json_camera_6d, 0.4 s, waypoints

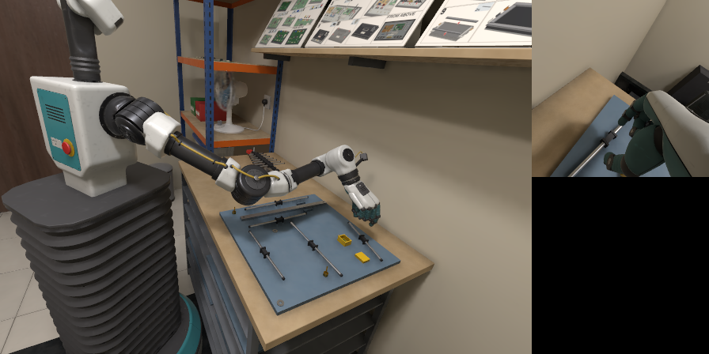R 329 139 829, 8 85 53, 59 39 -71, 27, tips 15 18 125, 15 76 125, 6 44 74, -10 40 66, -21 40 59. Base. Camera 542, 9 -90 -42
{"arm": {"position": [0.329, 0.139, 0.829], "rotation": [0.806, -0.365, 0.466, 0.586, 0.387, -0.712], "gripper": 0.027, "thumb": [0.015, 0.018, 0.125], "index": [0.015, 0.076, 0.125], "middle": [0.006, 0.044, 0.074], "ring": [-0.010, 0.040, 0.066], "little": [-0.021, 0.040, 0.059]}, "base": [0.000, 0.000, 0.000]}

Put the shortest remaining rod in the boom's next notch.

{"arm": {"position": [0.336, 0.174, 0.827], "rotation": [0.857, -0.331, 0.395, 0.506, 0.399, -0.765], "gripper": 0.027, "thumb": [0.015, 0.018, 0.125], "index": [0.015, 0.076, 0.125], "middle": [0.006, 0.044, 0.074], "ring": [-0.010, 0.040, 0.066], "little": [-0.021, 0.039, 0.059]}, "base": [0.000, 0.000, 0.000]}
